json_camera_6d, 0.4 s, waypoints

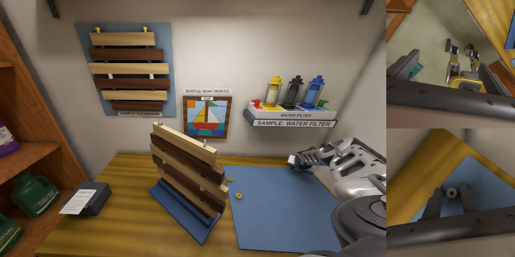R 578 226 745, 39 48 78, 76 31 -57, 33. L -340 100 98, 0 88 48, 85 -26 47, 110. Base. Head -32 29. Camera 580, 0 -88 -48
{"right": {"position": [0.578, 0.226, 0.745], "rotation": [0.517, -0.822, 0.241, 0.760, 0.310, -0.571], "gripper": 0.033}, "left": {"position": [-0.340, 0.100, 0.098], "rotation": [-0.532, -0.406, 0.743, 0.847, -0.255, 0.466], "gripper": 0.110}, "base": [0.000, 0.000, 0.000], "head": [-0.560, 0.500]}

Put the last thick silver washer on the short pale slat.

{"right": {"position": [0.578, 0.226, 0.745], "rotation": [0.516, -0.822, 0.241, 0.760, 0.310, -0.572], "gripper": 0.000}, "left": {"position": [-0.340, 0.100, 0.098], "rotation": [-0.532, -0.406, 0.743, 0.847, -0.255, 0.466], "gripper": 0.110}, "base": [0.000, 0.000, 0.000], "head": [-0.560, 0.501]}
